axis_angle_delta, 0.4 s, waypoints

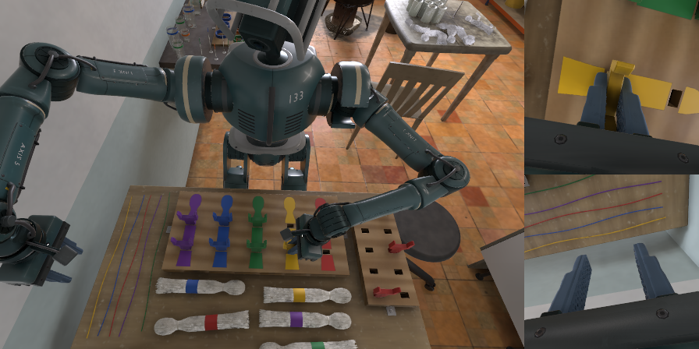R 515 -405 221, -1 0 -100, 100 1 -1, 46. L 400 78 28, 0 -34 -94, -100 0 0, 11. Base. Camera 650 -20 771, -56 0 -83, -3 100 2

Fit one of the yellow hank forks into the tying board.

right position: 0.0 0.0 0.0
left position: 0.0 0.0 -0.1; rotation: -0.10 -0.20 0.97 0.5; gripper: 3.4
base: 0.0 0.0 0.0
